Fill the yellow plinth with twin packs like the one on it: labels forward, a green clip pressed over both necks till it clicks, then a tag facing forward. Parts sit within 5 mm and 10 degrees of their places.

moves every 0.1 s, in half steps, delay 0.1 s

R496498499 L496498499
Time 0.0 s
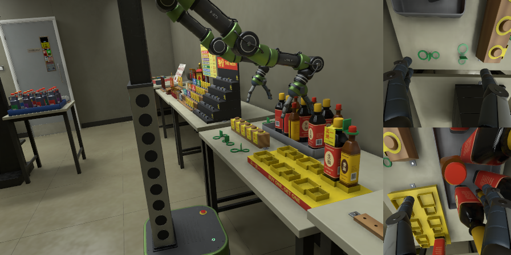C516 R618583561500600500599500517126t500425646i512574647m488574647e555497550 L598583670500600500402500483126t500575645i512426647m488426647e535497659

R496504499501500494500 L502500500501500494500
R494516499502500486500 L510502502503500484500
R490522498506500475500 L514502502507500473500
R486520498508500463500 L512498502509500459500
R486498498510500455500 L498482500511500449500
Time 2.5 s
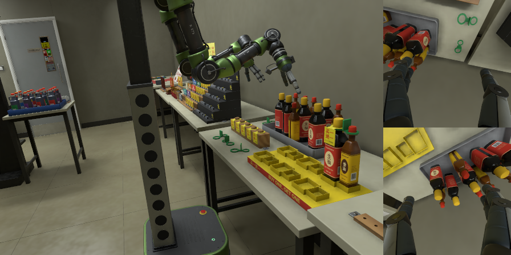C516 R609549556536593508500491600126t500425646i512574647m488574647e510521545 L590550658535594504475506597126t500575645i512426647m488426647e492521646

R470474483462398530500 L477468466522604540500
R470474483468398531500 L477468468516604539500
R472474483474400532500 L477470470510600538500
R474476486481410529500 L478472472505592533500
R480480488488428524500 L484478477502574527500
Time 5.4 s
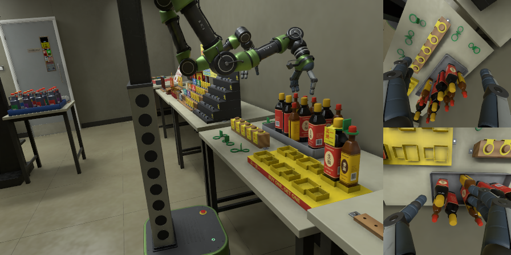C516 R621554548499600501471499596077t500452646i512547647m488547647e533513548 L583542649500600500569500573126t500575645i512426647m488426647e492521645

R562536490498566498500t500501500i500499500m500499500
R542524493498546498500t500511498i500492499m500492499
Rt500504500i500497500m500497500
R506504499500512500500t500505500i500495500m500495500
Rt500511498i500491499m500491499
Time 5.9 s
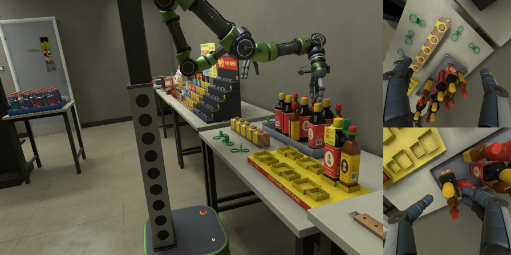C516 R634562546500600500516500599053t500465645i512536646m488536646e551500549 L583542649500600500569500573126t500575645i512426647m488426647e492521645

Rt500524493i500481496m500481496
Rt500498500i500501500m500501500
Ri500506501m500506501
hold
hold
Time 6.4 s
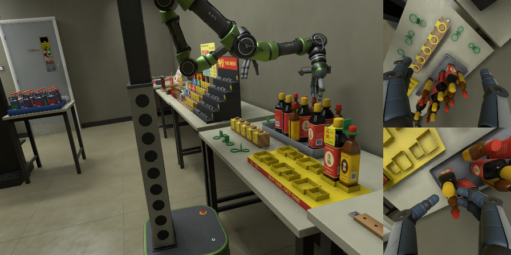C516 R634562546500600500518500598040t500472644i512529646m488529646e552499549 L582542649500600500569500573126t500575645i512426647m488426647e492521645

R498512502
R498526502500498498500
R500542502
R500548502
R498546502
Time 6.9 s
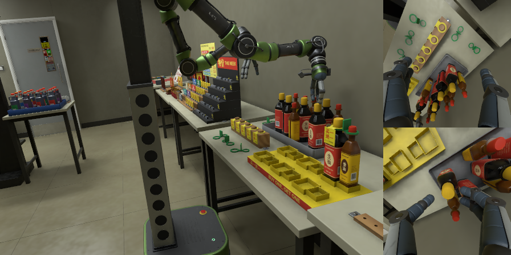C516 R635565546500600500517500599049t500466645i512533646m488533646e552499550 L582542649500600500569500573126t500575645i512426647m488426647e492521645

R496538501
R496524499
hold
hold
hold
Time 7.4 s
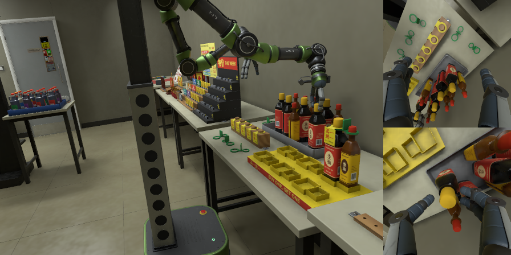C516 R635573546500600500517500599049t500466645i512533646m488533646e554498550 L582542649500600500569500573126t500575645i512426647m488426647e492521645

hold
Rt500504500i500495500m500495500
hold
Rt500504500
R496496499t500504500i500495500m500495500
Rt500504500
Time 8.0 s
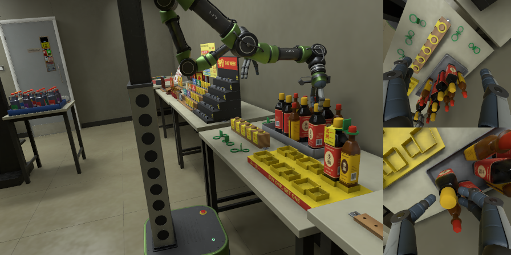C516 R635573546500600500517500599042t500470645i512528646m488528646e554498550 L582542649500600500569500573126t500575645i512426647m488426647e492521645

Rt500504500i500496500m500496500
Rt500504500i500496500m500496500
Rt500504500i500496500m500496500
Rt500504500i500496500m500496500
Rt500504500i500496500m500496500
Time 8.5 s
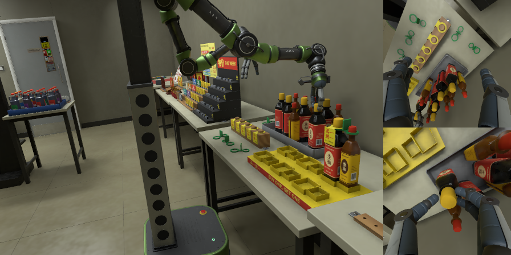C516 R635572546500600500517500599030t500476645i512523646m488523646e553498550 L582542649500600500569500573126t500575645i512426647m488426647e492521645

Rt500504500i500496500m500501500
Rt500504500i500496500m500501500
Rt500506498i500495498m500494498
Rt500518492i500485494m500482494
R496490499t500524488i500479491m500477491
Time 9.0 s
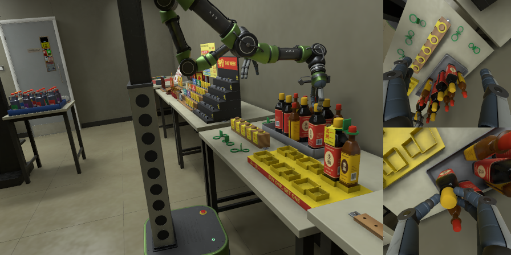C516 R635573546500600500517500599022t500481645i512519646m488520646e553498550 L582542649500600500569500573126t500575645i512426647m488426647e492521645

R496478499
R498460500t500525488i500478491m500477491
R498442500t500528485i500475489m500474489 L496498501
R493440495t500531483i500472488m500471488
R488442488t500532481i500471486m500470486
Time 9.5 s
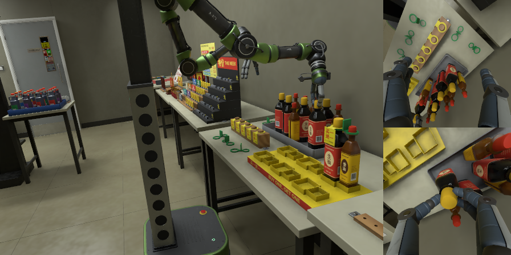C516 R635567546500600500517500599020t500482644i512519646m488520646e552499550 L583542649500600500569500573126t500575645i512426647m488426647e492521645

R484454477500500502500
R481462468500498502500
R473466453
R466466439
R451466417500496500500
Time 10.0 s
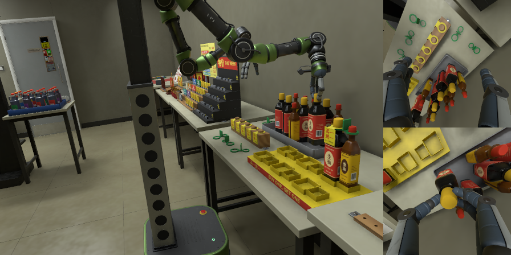C516 R631560541500600500516500599019t500482644i512518646m488520646e548503547 L582542649500600500569500573126t500575645i512426647m488426647e492521645

R438466396502496500500
R429472379502494500500
R425478368502494500500
R423484365500492502500
R424488363500492502500
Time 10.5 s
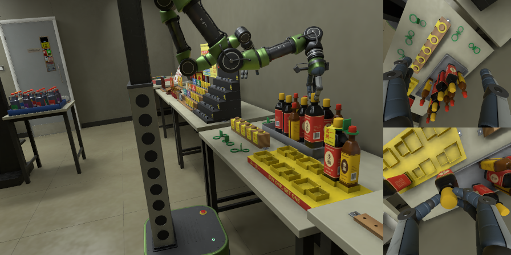C516 R618555519500600502512498599019t500482644i512518646m488520646e536511539 L582542649500600500569500573126t500575645i512426647m488426647e492521645

R422492363
R422494363500494500500
R422494363500494500500
R422494363500492500500
R426494364500494500500
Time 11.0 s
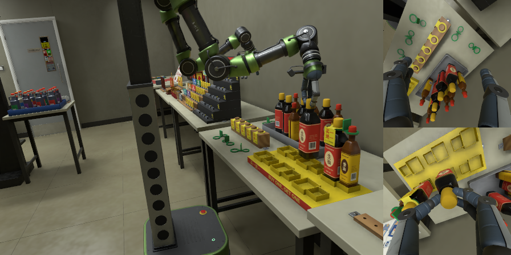C516 R602554492499600503508497600019t500482644i512518646m488520646e524517531 L582542649500600500569500573126t500575645i512426647m488426647e492521645

R429496366500494500500
R438500374500494500500
R448504386500494498500
R460508402498494498500
R469512422t500531482
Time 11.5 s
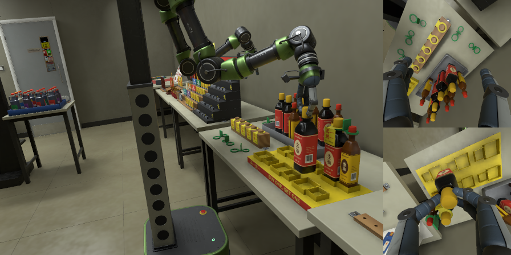C516 R589556467499600504503496600019t500482644i512518646m488520646e517519524 L582542649500600500569500573126t500575645i512426647m488426647e492521645

R477512443498496498500
R484508465
R491502482
hold
hold
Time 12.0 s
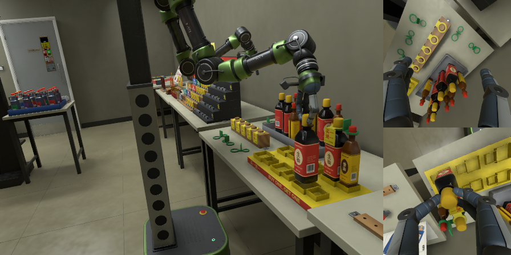C516 R585558457500600503501497600019t500482644i512518646m488520646e515519521 L582542649500600500569500573126t500575645i512426647m488426647e492521645

hold
hold
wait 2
R497492504
hold
hold
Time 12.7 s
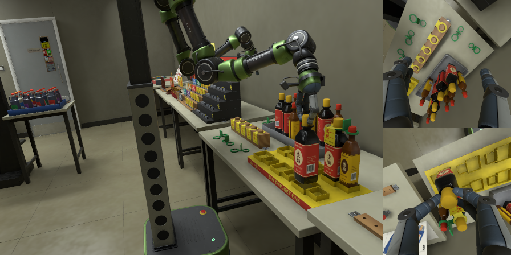C516 R585558457500600503501497600019t500482644i512518646m488520646e515519521 L582542649500600500569500573126t500575645i512426647m488426647e492521645

hold
hold
R497504504
R497514504
R497526504
R496530499502502498500
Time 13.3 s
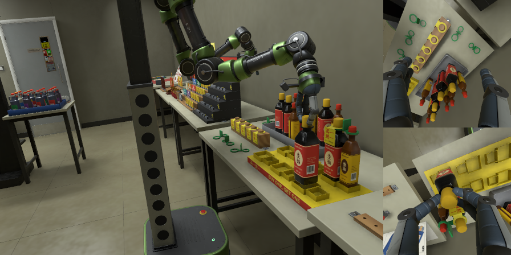C516 R585560457500600503501497600019t500482644i512518646m488520646e515519522 L582542649500600500569500573126t500575645i512426647m488426647e492521645

R496532499
R496526499
R496516501t500531483
hold
hold
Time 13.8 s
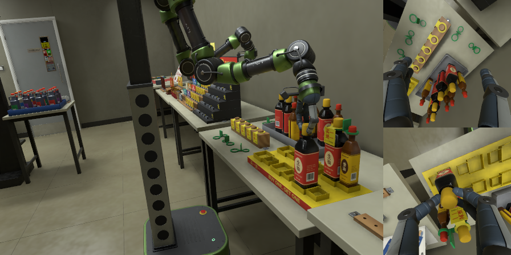C516 R585566457501600504502496600019t500482644i512518646m488520646e514519522 L582542649500600500569500573126t500575645i512426647m488426647e492521645

hold
R498498502t500516493i500484494m500484494
R498494502t500501500i500499500m500499500
R498482502t500499500i500501500m500501500
R497468504t500498500i500503500m500503500
R501450504500502500500t500497500i500503500m500503500
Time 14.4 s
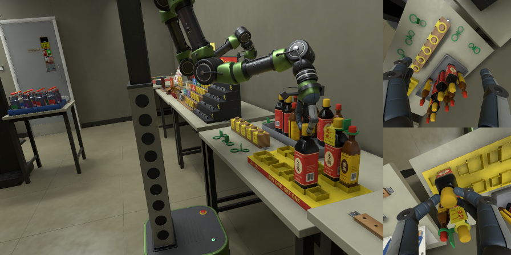C516 R585565457501600504502496600024t500480644i512521647m488522647e514519522 L582542649500600500569500573126t500575645i512426647m488426647e492521645

R507440509498508500500t500493500i500507500m500507500
R526446525498522498500t500492501i500508500
R547460544499540496500i500506500
R575488571499562494500
R596514593499580492500
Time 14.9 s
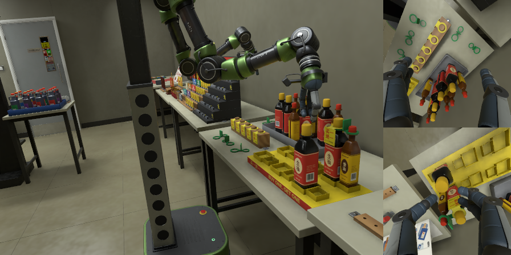C516 R590556461503600503515497599040t500472645i512529647m488529647e518518521 L582542649500600500569500573126t500575645i512426647m488426647e492521645

R610538606502594490500t500499500
R614552608504600488500
R611562602508604489500
R604566594510606489500
R590562590512608490500
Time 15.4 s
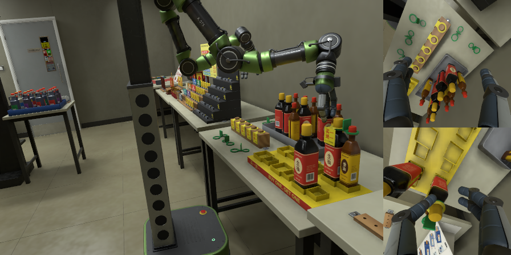C516 R614565480511599501571492570042t500470645i512529647m488529647e536510521 L583542649500600500569500573126t500575645i512426647m488426647e492521645

R577552588512608492500
R558536587513610492500
R546520589513610494500
R531506590515610496500
R525496591516608499500
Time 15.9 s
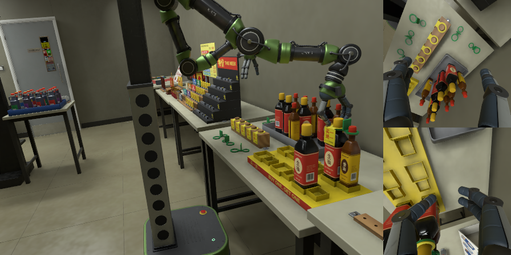C516 R629574497517599498599483502042t500470645i512529647m488529647e555495521 L582542649500600500569500573126t500575645i512426647m488426647e492521645

R517488592518608503500
R513480591517608505500
R507474592517608507500
R503470594515608507500
R498464595513608506500
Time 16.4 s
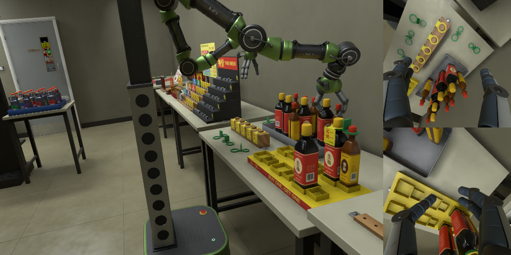C516 R634572515513599497574489434042t500470645i512529647m488529647e558493523 L582542649500600500569500573126t500575645i512426647m488426647e492521645

R496462595513608508500
R494460596513608508500
R494460596511610508500
R494460596509610508500
R494460596507608509500
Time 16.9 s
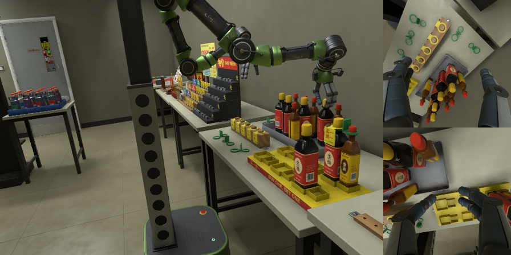C516 R635565534506600497509497400042t500470645i512529647m488529647e548503530 L582542649500600500569500573126t500575645i512426647m488426647e492521645

R495462590507602507500
R494464582505592507500
R495472564503572505500
R496478546501552504500
R498488526500530502500
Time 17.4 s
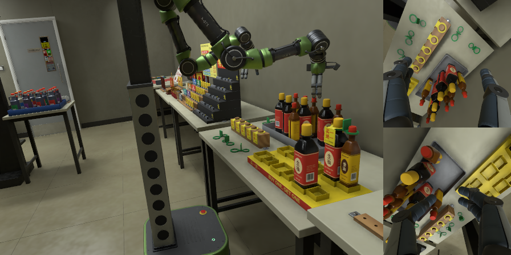C516 R635558550500600499448499414042t500470645i512529647m488529647e540509537 L582542649500600500569500573126t500575645i512426647m488426647e492521645

hold
R497498504
hold
hold
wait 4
R496500499
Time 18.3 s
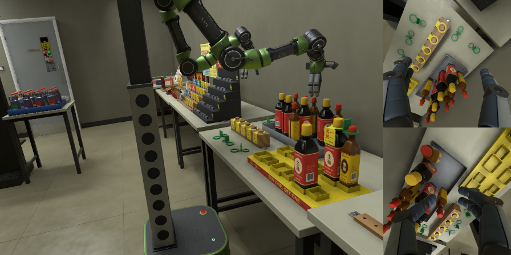C516 R635557552499600498440498420042t500470645i512529647m488529647e538510539 L582542649500600500569500573126t500575645i512426647m488426647e492521645

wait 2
R498498500 B502497502
B509487507
B519474513
B528463518
B532458521
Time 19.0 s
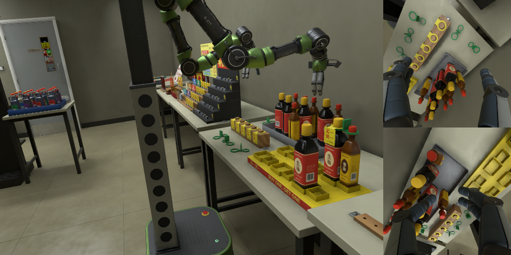C516 R640556552500600498443498418042t500470645i512529647m488529647e544510536 L585541648500600499567500575126t500575645i512426647m488426647e495521642

B531459520
B525466517
B515479511
hold
hold
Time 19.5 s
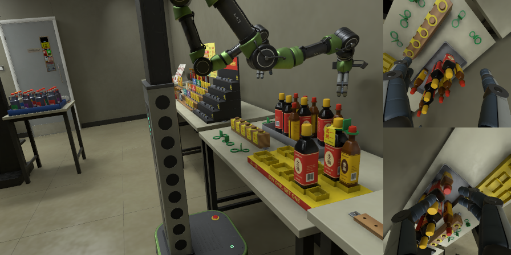C516 R661559545498600499447498415042t500470645i512529647m488529647e564510526 L601542638499600501562500578126t500575645i512426647m488426647e509521628

hold
hold
hold
hold
hold
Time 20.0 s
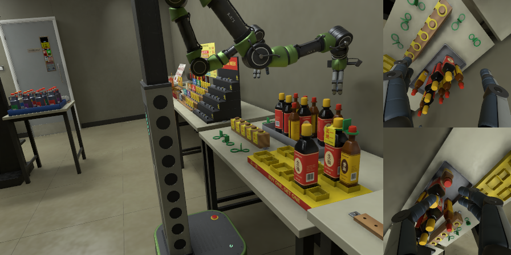C516 R658557548499600498447498415042t500470645i512529647m488529647e563510527 L598542640500600500562500578126t500575645i512426647m488426647e508521629

hold
hold
hold
hold
hold
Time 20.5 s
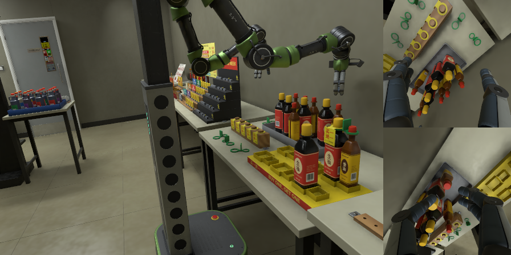C516 R658557547499600498447498415042t500470645i512529647m488529647e563510526 L598541640500600500562500578126t500575645i512426647m488426647e508521628

hold
R500510498
R498518500
R498526501
R498528501
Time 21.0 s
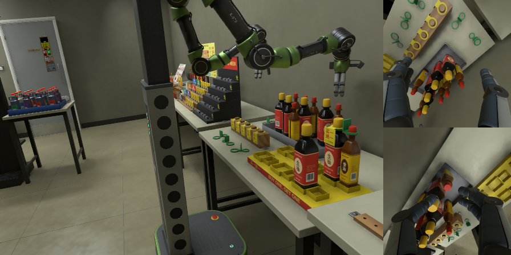C516 R659559547499600498447498415042t500470645i512529647m488529647e563510526 L599542639500600500562500578126t500575645i512426647m488426647e509521628

R500520502
hold
hold
R498500500
hold
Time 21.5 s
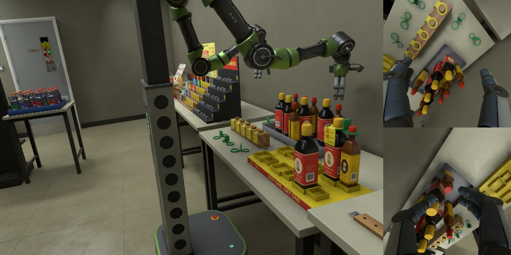C516 R659563547499600498447498415042t500470645i512529647m488529647e564510526 L598542640500600500562500578126t500575645i512426647m488426647e509521628

hold
R498510500500502500500t500504500i500495500m500495500
R498526500500504500500
R498542500t500504500i500495500m500495500
R498550500t500504500i500495500m500495500
R498546500t500504500i500495500m500495500
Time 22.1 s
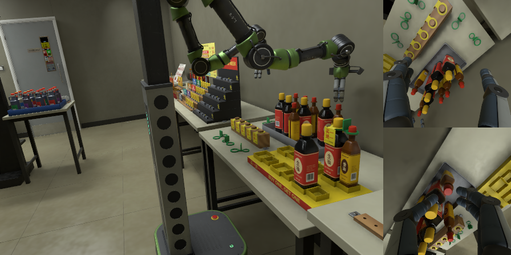C516 R659566547499600498446498416034t500474645i512525647m488525647e563510526 L598542640500600500562500578126t500575645i512426647m488426647e509521628

R498538500t500504500i500495500m500495500
R498524501t500504500i500495500m500495500
Rt500504500i500495500m500495500
R498502501t500504500i500495500m500495500
Rt500504501i500495500m500495500
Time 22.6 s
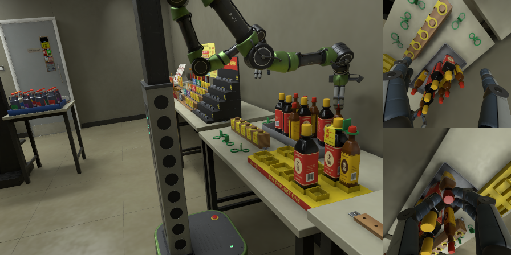C516 R659573547499600498446498416021t500480645i512518647m488518647e564510526 L598542640500600500562500578126t500575645i512426647m488426647e509521628

Rt500504501i500495500m500494500
Rt500499500i500497500m500499500
Rt500513494i500490496m500490496
Rt500526486i500480490m500480490
R498490500t500534479i500473486m500473486
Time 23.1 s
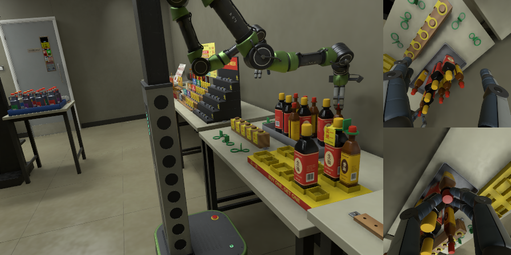C516 R659574547499600498446498416011t500485645i512513646m488512646e564510526 L598542640500600500562500578126t500575645i512426647m488426647e509521628

R498478500i500474486
R498460500i500473486
R496446499t500530482i500472485
R498444493500496498500
R499448487500492500500
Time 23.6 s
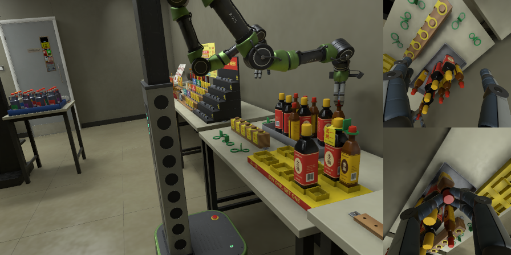C516 R659568547499600498446498416009t500486643i512513646m488512646e563510526 L598542640500600500562500578126t500575645i512426647m488426647e509521628

R502460478500486500500
R505466470500482500500
R506470458500476498500
R510470445500468498500
R513470425500458498500
